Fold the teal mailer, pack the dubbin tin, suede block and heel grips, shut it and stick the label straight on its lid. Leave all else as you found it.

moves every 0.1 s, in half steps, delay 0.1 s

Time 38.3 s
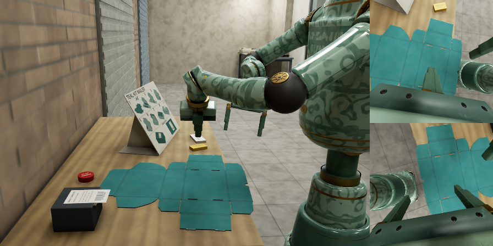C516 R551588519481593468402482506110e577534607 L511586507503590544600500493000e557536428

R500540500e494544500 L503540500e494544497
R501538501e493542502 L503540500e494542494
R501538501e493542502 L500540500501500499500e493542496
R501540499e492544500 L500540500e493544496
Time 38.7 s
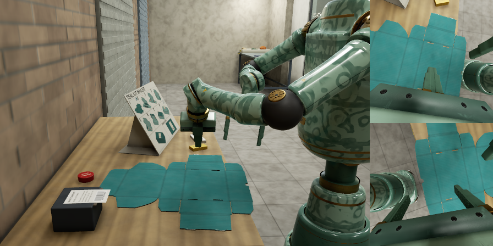C516 R551597519481593468402482506110e576544608 L511595507503590544600500493000e555545427

R501542499e493546499 L500540500e493544496
R500540500e494544500 L501540499e493542496
R500536500e493542502 L501536499e494540494
R500530500e490538502 L500528500e490536493
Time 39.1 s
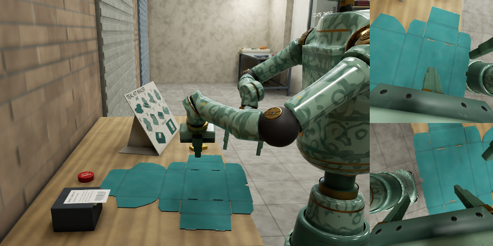C516 R551606519481593468402482506110e574554608 L511604506504590544600499494000e554555426

R503522500e487532502 L501520501e490530493
R503510500e492518500 L501510501e493518496
R500502500 L500500500499500501500
hold
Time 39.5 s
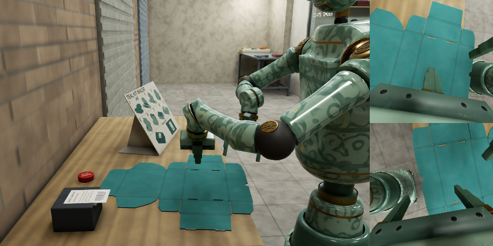C516 R551611519481593468402482506110e572560608 L511609507504590544600499494000e552561424

hold
hold
hold
R503500500500500500460 L492542520
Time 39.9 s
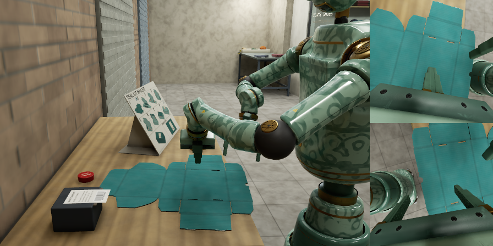C516 R551611519481593468402482506110e572560608 L511609506503590543600500494000e552561424

R503500500500500500460 L484582540501500501500
R499500501500500500460 L484590546
R499500501500500500460 L485574536
R501500499500500500460 L492548520
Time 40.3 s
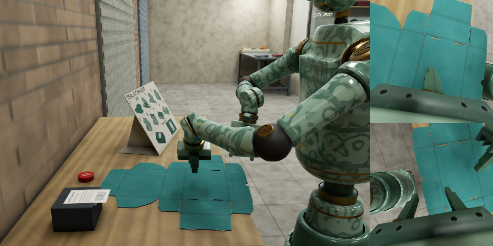C516 R551611519481593468402482506066e572560608 L508623513503590544600500493000e553566434

R501500499500500500463 L497522509
L500508500
hold
hold
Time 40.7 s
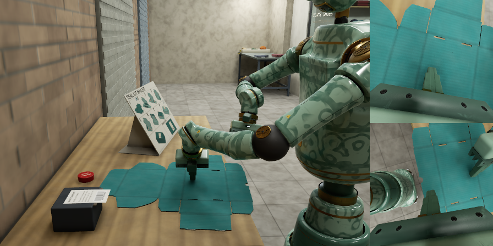C516 R551611519481593468402482506000e572560608 L507629516503590544600500493000e554568439

hold
L501502501
L500508500
L500512500
L500512500
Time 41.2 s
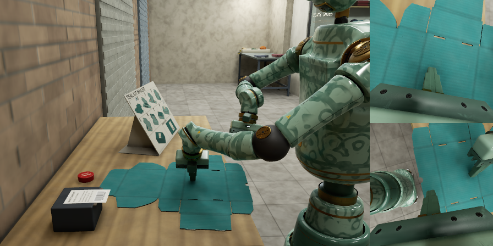C516 R551611519481593468402482506000e572560608 L507630516503590544600500494000e554569440

L500514500
hold
hold
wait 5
R525536494501500504500
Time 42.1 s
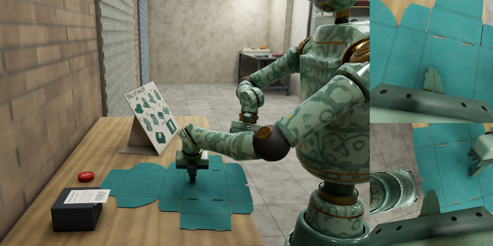C516 R551611519481593468402482506000e572560608 L507630516503590544600500494000e555569440

R551574485500500511500
R551586482499500524500
R535584481501502537500
R508576480501500540500
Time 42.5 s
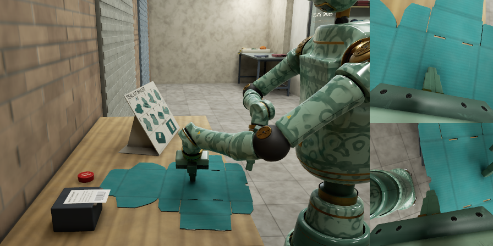C516 R558624516472591469404473506000e579570606 L507630516503590544600500494000e555569440

R481560482501500534500
R474528489500500520500
R479496499
R484476502
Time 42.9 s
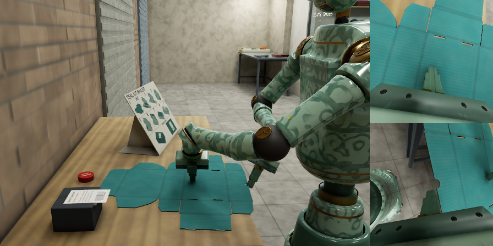C516 R557636513452582470413451506000e586579601 L507630516503590544600500494000e555569440

R487466502e486488503
R482458502e482486502 L503514500
R473454502e480484503
R459452502e476480502
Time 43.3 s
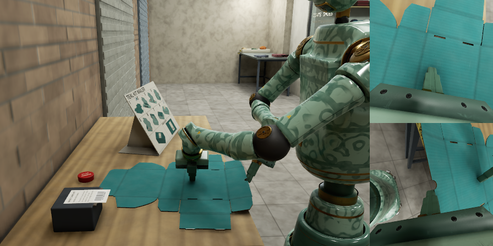C516 R555630513453583469412452506000e584577602 L507630516502590545600501494000e554569440

R448454502e470476502
R441464504e469474501
R438476504e472474501
R438488504e476478499
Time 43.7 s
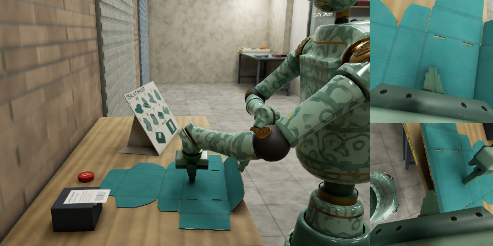C516 R547620513452582469413452506000e579572602 L507630516502590545600501494000e555569440

R441500504e480482498
R446512507e484488496
R461514506
R497504503501502501500
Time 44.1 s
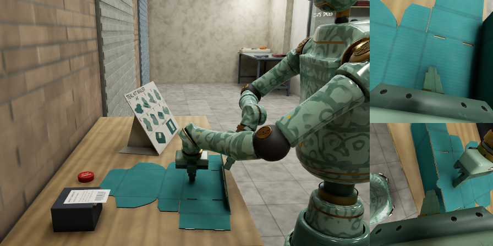C516 R535619514452582469413452506000e574568602 L507630516502589545600501494000e555569440

R534494502
R564510509503502500500
R574532521504502499500
R559530548504502501500
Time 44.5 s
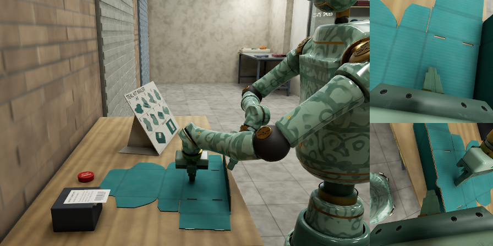C516 R542620514452582470413451506000e577571603 L507630516502589545600501494000e555569440

R537516577504502501500
R520508594504502499500e538458576
R510504599504502499500e537444577
R506500600504502499500
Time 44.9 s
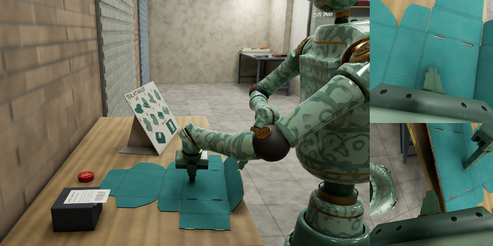C516 R551624529451583474413451506000e587568615 L507630516502589545600501494000e555569440

R502498593504502499526
R488492558
R473488519500502500540
R466484495500502500529
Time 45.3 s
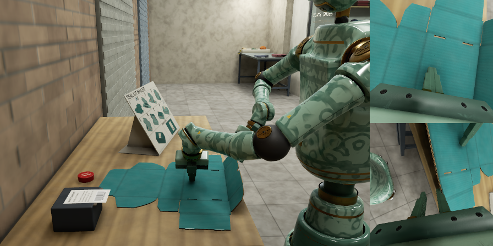C516 R551624548451584476413451506026e595557628 L507630516502590544600501494000e555568440

R464484479500500500518
R470486462
R476490450
R483496445500500497497
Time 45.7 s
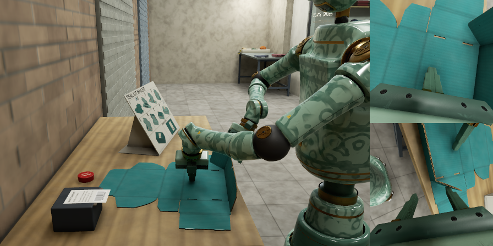C516 R544621544451584476413451506069e590557625 L507630516502590544600501494000e555568440

R488504446500500492481
R482512452498500476500e444502454
R477518461499500460476
R484522473498500453500
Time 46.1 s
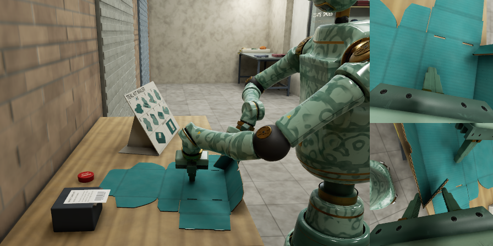C516 R540622532459588476409459507051e580561615 L507630516502590545600501494000e555569440

R495520485496500452490
R498514493496500460490
R497508497498500473491
R497504500500500486491
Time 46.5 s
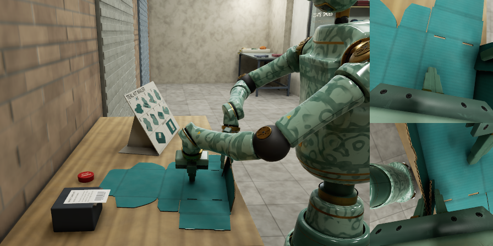C516 R538626528490596474401491507017e570558608 L507630516502590545600501494000e555569440

R501504501500500494494
R506502500499500499495
R506502500499500499495
R506502500500498497500
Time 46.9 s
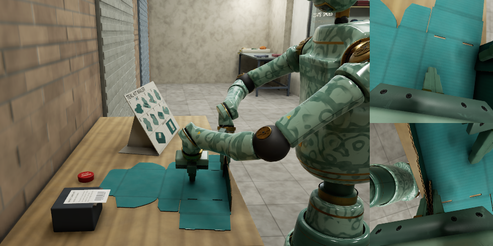C516 R537626528494596474400496508008e569557607 L507630516502589545600501494000e555569440

hold
hold
L494480480
L485452458
L472450434501500501500
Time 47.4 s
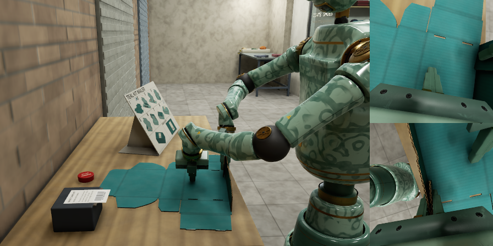C516 R538626528495596473400497508008e569557607 L506629514502590544600500494000e554568438

L463470414504500501500
L459480407507500501500
L459482407507500501500
L460482406509500503500
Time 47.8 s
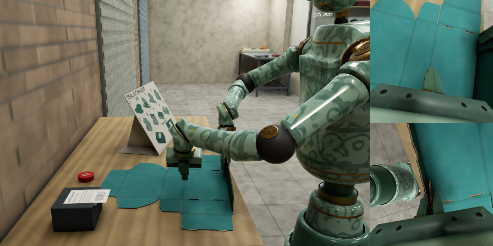C516 R538626528495596473400497507008e569557607 L499621497501588547600502494000e554564426

L460482406509500503500
R501498501497500500500 L464488404507500504500
R500496503493500499500 L470494404507500504500
R500492503490500499500 L480508403509500503500
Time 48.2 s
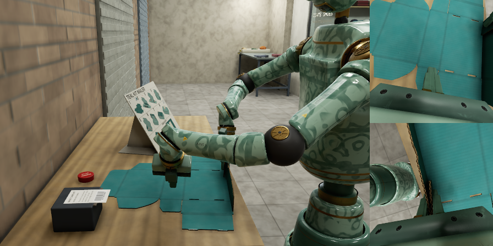C516 R538626528495596473400497507008e569557608 L490617476499585552600505494000e555562417

R501492501489500500500 L486524408509500503500
R501490501490500502500 L492554442
R501490501492500500500 L497576489501500501500
R501494501493500499500 L502558530
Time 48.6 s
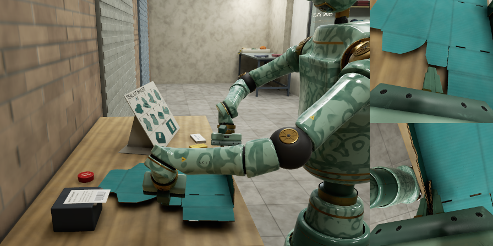C516 R538624529495594467400497507008e572557611 L486623458498582557600507494000e557562414

R501500501497500500500 L505520555499500501500
R501506499504500499500 L505496555
R501510496510500498500 L502486547
R498510493511500500500 L502470544
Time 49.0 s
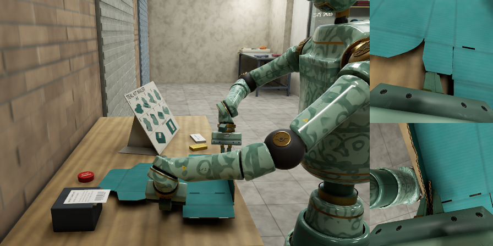C516 R538624529496594467400498507008e572557611 L487630466498582557600507494000e556565421

R498510493510498501500 L504458548e496488493
L505458558
R501504499504498499500 L506472569
L504494573
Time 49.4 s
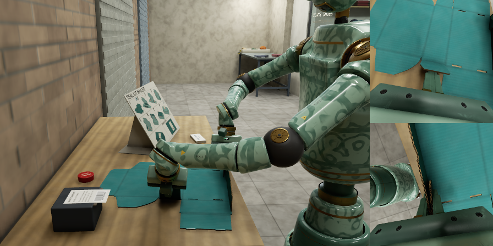C516 R538626528495596472400497508008e570557608 L487622477497582557600507494000e555564420

L504516568
L504530554
L504532537
L502526521
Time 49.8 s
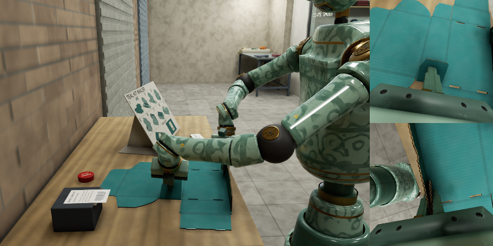C516 R538626528495596473400497508008e569557607 L488625491498582557600507494000e553565429

L502516510
hold
L500496497
L500480486
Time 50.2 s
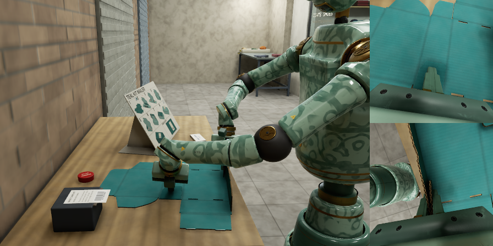C516 R538626528495596473400497508008e569557607 L489628494498582557600507494000e553566433

L499462472
L498456453
L499462438
L511482422496500499500
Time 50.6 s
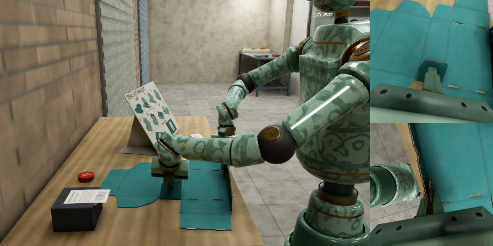C516 R538626528495596473400497508008e569557607 L488622488497582557600507494000e554564426

L528502413490500499500
L547510417487500499500
L562512430486500497510
L577510446486500497509e547492426
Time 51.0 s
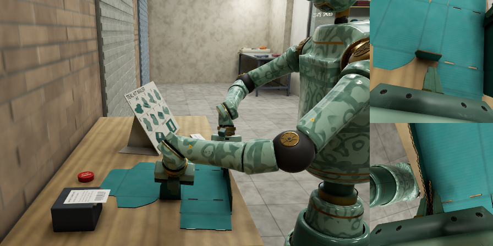C516 R538626528495596473400497508008e569557607 L494620471497586551600507494000e560564411

L588508460489500497509e550488428
L594508466489500497500
L596508467487500496512
L596510473486500497500
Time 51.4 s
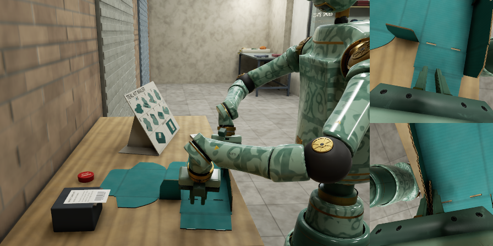C516 R538626528495596473400497508008e569557607 L515622459498591541600505494031e574561392

L597512480486502497513
L597514488487502496500
L599514495487500496513
L600516500489500497500
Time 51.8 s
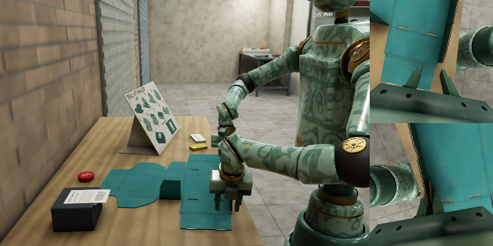C516 R538626528495596473400497508008e569557607 L533624455499595533600504494045e581558385

L592514508490500499500
L557512541493500499500
L517512569
L464506554
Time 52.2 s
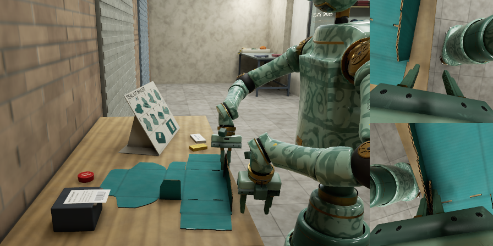C516 R538626528495596473400497508008e569557607 L551628459499597525600503494058e586560383

L427500527501500499503
L418498524
L426498537
L444496549
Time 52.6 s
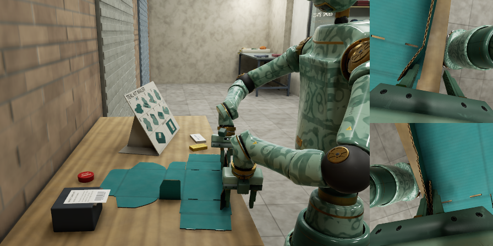C516 R538626528495596473400497508008e569557607 L539629468500597526600502494060e577565393

L464496557
L488498561
L504498559499500501487
L512498551
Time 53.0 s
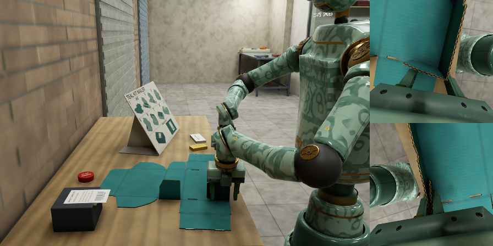C516 R538626528495596473400497508008e569557607 L531628481500597525600501494061e567569407

L513500541501500501472
L517500525
L520498511
L514500503
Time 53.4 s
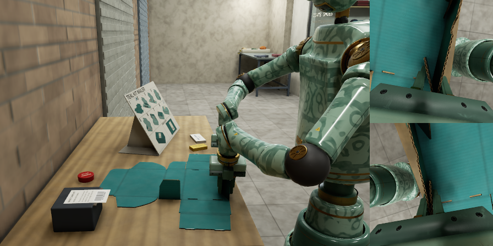C516 R538626528495596474400497508008e569557607 L534628489500597525600502494025e566571410

hold
L501500499
L501500499500500500474
hold
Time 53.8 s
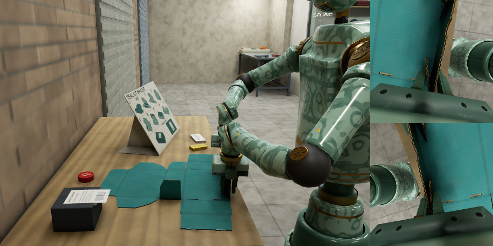C516 R538626528495596473400497507008e569557607 L535628489499597526600502494026e567571410

hold
hold
hold
hold
R489492497500498500540
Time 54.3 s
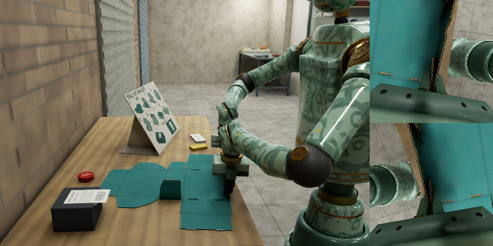C516 R538626528496596473400497508008e569557607 L536628489499597526600502494008e567571410

R476482493500498500540
R464482491500500500540
R469492495500500500532
R487498507500500500500
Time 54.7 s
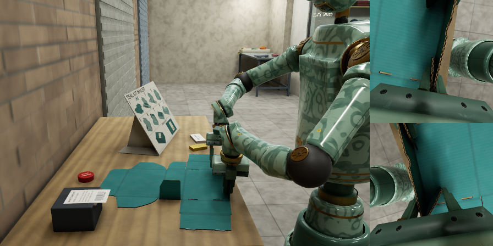C516 R532623527496596473400498507067e567556605 L535628489499597526600503494008e567571410

R506498525500500500496
R515498553
R514500578
R509500589
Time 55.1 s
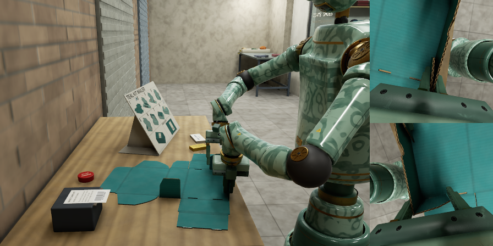C516 R533623535496596473400497507074e569554609 L536628489499597526600503493008e567571410

R504498588500504497500
R484488565496528487500
R461478543491554478500
R448476528488566472500 L500500500499500499500
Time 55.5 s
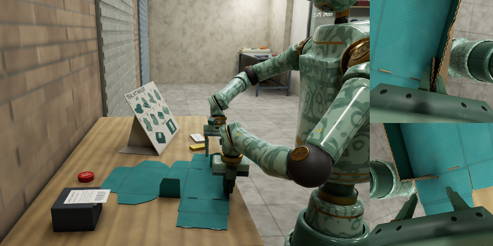C516 R531621551497596471402504521072e577550620 L536628489499597526600503494008e567571410

R444478521487568471500
R439482511488568472500
R438488504490566473500 L501500499
R435488498488568472500
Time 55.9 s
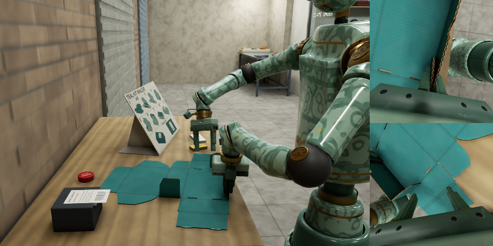C516 R519617555501593462429528565072e574548619 L535628489499597526600502494008e567571410

R436490497488566472500
R435492498490566473500
R435490498490566473503
R431488500491556478500
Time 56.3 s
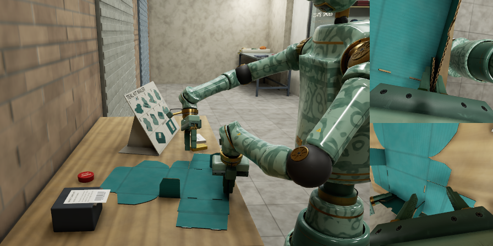C516 R504615555500588453477546586072e568548612 L535628489499597526600502494008e567571410

R431490500493542485500
R456494499497524492500
hold
R500498500
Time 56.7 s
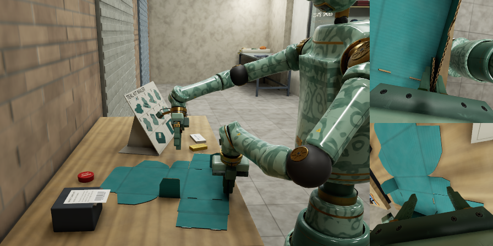C516 R492614555497586449507551586075e561548604 L535628489499597526600502494008e567571410

hold
hold
hold
R504514504499502501500e504500504 L500496500503500500500
R509528511499504501500 L500492500507500498500
